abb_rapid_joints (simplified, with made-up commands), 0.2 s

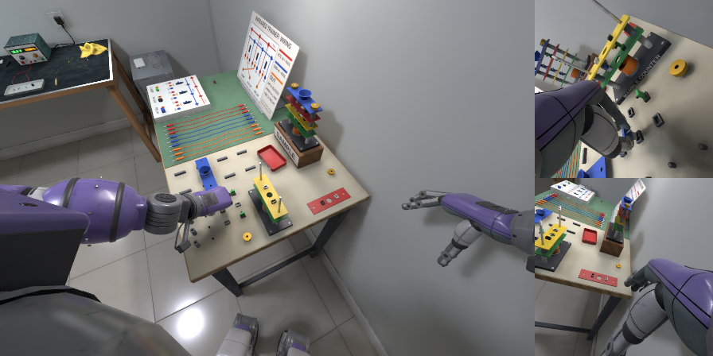R joints 17 93 -31 133 67 -33 28, 329 -249 201, -7 16 -98, 91 42 0, 96, tips 15 -12 123, 21 106 124, 4 106 125, -13 107 122. L joints 38 70 -80 119 -13 -32 49, 340 238 32, 32 21 -93, -69 72 -8, 2, tips 14 -34 124, 18 -57 126, 7 -45 62, -10 -43 56. Torso joints 523. Base. Camera 93 20 606, 56 16 -82, 27 -96 0
T_ROB_R: MoveAbsJ [17.1,92.6,-30.6,132.7,66.9,-32.6,28.0], v10, fine, tool0;
T_ROB_R: g_MoveTo 96.0;
T_ROB_R: Set_thumb [15.0,-12.1,123.1];
T_ROB_R: Set_index [21.1,105.7,124.2];
T_ROB_R: Set_middle [4.0,106.3,125.3];
T_ROB_R: Set_ring [-12.5,106.7,121.6];
T_ROB_L: MoveAbsJ [38.0,70.4,-80.5,118.6,-13.3,-32.4,49.3], v10, fine, tool0;
T_ROB_L: g_MoveTo 1.8;
T_ROB_L: Set_thumb [14.3,-34.4,123.6];
T_ROB_L: Set_index [17.5,-57.4,125.6];
T_ROB_L: Set_middle [6.8,-45.1,62.3];
T_ROB_L: Set_ring [-9.8,-42.6,56.2];
Set_torso [523.2];
Set_base [0.0,0.0,0.0];

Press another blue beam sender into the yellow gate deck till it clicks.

T_ROB_R: MoveAbsJ [17.1,92.6,-30.6,132.7,66.9,-32.6,27.9], v10, fine, tool0;
T_ROB_R: Set_thumb [14.9,-12.0,123.1];
T_ROB_R: Set_index [21.1,105.6,124.3];
T_ROB_R: Set_ring [-12.6,106.7,121.6];
T_ROB_L: MoveAbsJ [37.8,70.4,-80.4,118.6,-13.5,-32.4,49.5], v10, fine, tool0;
T_ROB_L: g_MoveTo 0.6;
T_ROB_L: Set_thumb [17.1,-51.1,117.8];
T_ROB_L: Set_index [18.4,-40.1,118.5];
T_ROB_L: Set_middle [6.7,-45.1,62.3];
T_ROB_L: Set_ring [-9.8,-42.7,56.1];
